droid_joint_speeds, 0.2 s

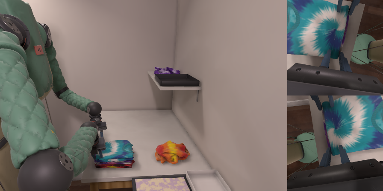R joints 37 49 -93 128 -154 57 -1, 393 -65 849, 15 37 -92, 99 -4 15, 26. L joints 2 42 -51 127 32 -70 145, 400 79 850, 12 -38 -92, -99 5 -14, 26. Torso joints 920. Base. Camera 443 -1068 1472, 19 94 -27, 98 -19 2

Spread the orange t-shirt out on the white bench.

[-0.06, 0.01, -0.01, 0.07, -0.09, 0.05, 0.05, 0.76, -0.08, 0.03, 0.00, 0.07, -0.07, 0.00, 0.03, 0.76, 0.000, 0.000, 0.000, 0.00]
